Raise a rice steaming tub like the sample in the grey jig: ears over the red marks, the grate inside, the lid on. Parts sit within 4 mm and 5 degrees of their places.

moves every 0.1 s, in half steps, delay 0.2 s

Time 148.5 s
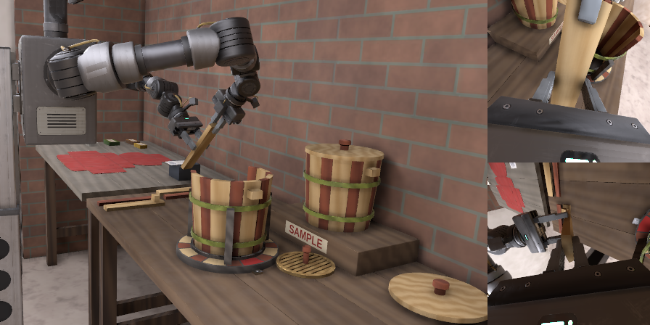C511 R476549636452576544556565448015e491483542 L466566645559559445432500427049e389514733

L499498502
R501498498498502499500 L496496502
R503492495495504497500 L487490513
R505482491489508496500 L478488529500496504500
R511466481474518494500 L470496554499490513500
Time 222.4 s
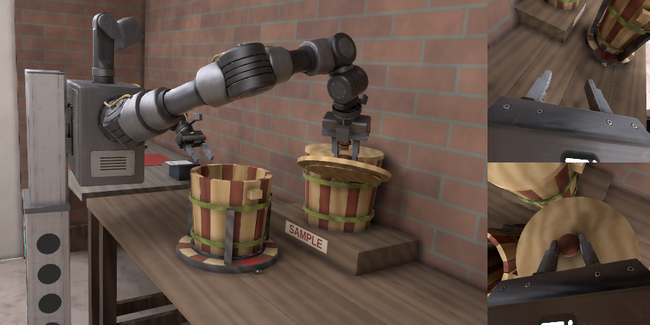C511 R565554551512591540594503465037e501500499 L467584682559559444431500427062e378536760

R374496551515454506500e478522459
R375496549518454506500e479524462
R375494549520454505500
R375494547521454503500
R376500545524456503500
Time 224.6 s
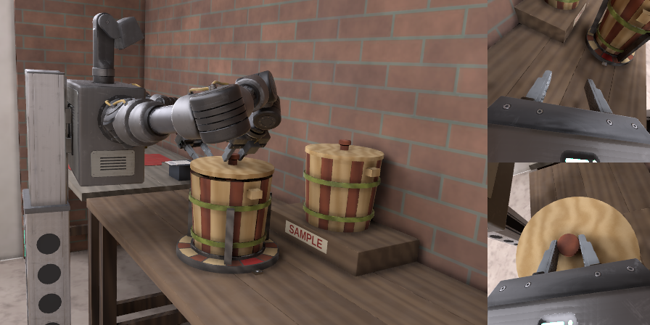C511 R494562579462570561585500552037e489520477 L467584682559559444431500427062e378536760

R500502500
hold
hold
R500498500500500500527
hold
hold
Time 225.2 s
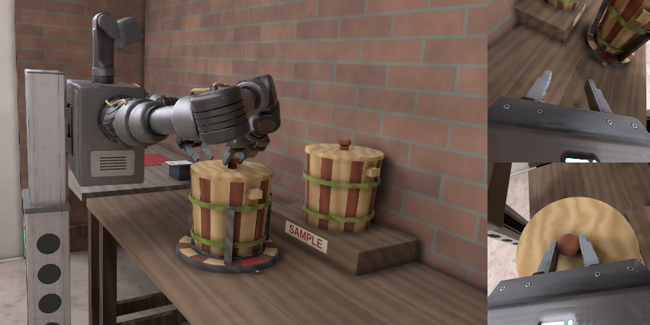C511 R494564579462570561585500552037e490521478 L467584682559559444431500427062e378536760

hold
hold
R498498499
R497484501
R497468505
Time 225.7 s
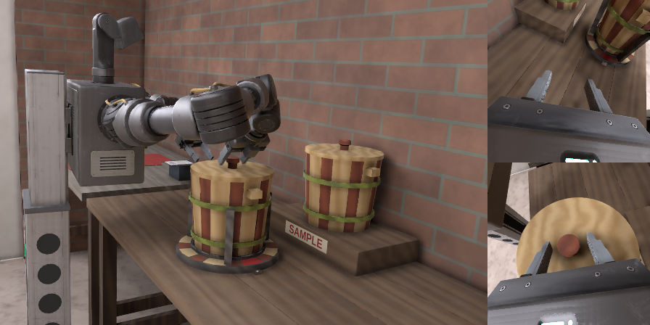C511 R494564579462570561585500552064e490521478 L467584682559559444431500427062e378536760

R489454519
R476448537
R463450559e520454533
R454458573e526448546
R451462578e529448552
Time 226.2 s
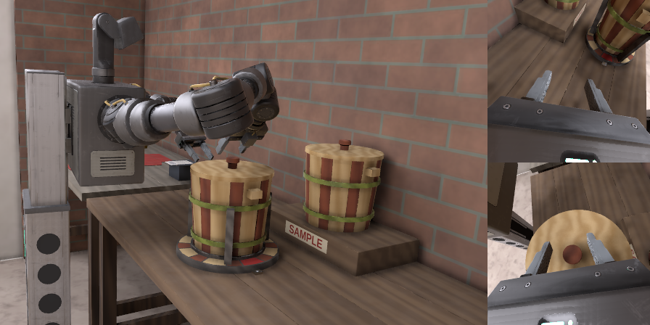C511 R491555582462570561585500552064e491517480 L467584682559559445431500427062e378536760

R454468573e528454554
R467478552
R479486532
R490494513
hold
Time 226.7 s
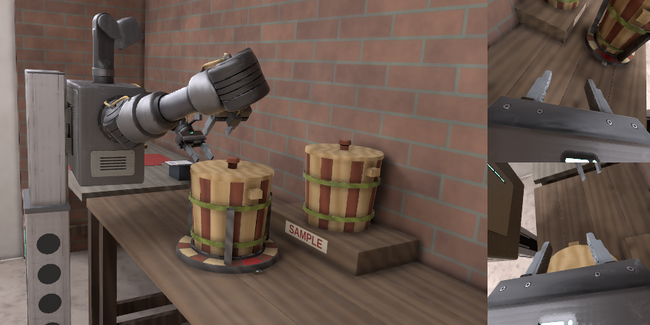C511 R480546600462570560585500553064e498504492 L467584682559559444431500427062e378536760

R500500500
hold
hold
hold
hold
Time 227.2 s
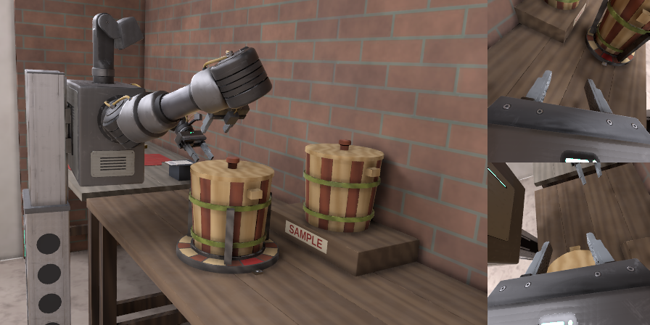C511 R479545602462570561585500552064e498503494 L467584682559559444431500427062e378536760

hold
hold
hold
hold
hold
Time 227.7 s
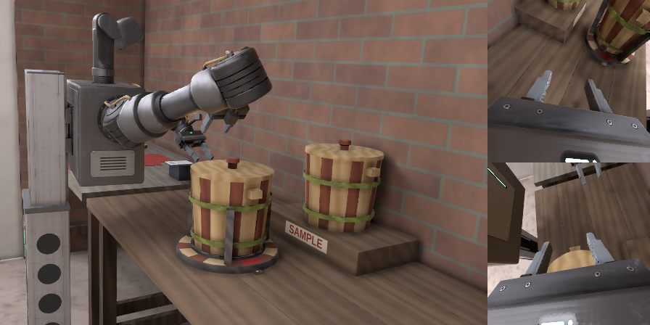C511 R479545602462570561585500552064e498503494 L467584682559559444431500427062e378536760

done
